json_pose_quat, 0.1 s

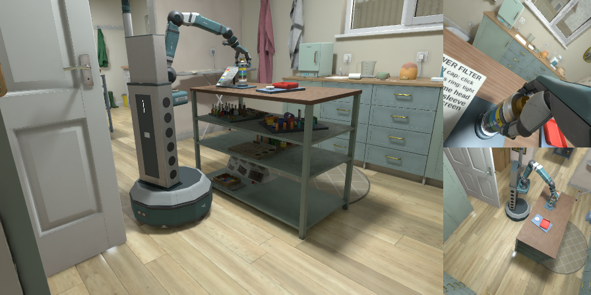R 524 -279 983, 0 0 -100, 84 -54 0, 58, tips 15 8 125, 21 80 125, 4 81 125. Base. Camera -1295 -1372 1050, 77 55 -30, 57 -82 -4
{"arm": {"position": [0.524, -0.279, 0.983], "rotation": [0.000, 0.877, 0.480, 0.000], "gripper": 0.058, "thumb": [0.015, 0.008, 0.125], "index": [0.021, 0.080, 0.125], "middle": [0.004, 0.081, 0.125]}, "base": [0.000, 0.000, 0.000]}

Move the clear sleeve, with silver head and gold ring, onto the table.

{"arm": {"position": [0.524, -0.279, 0.986], "gripper": 0.043, "thumb": [0.016, 0.024, 0.123], "index": [0.021, 0.070, 0.124], "middle": [0.004, 0.074, 0.124]}}
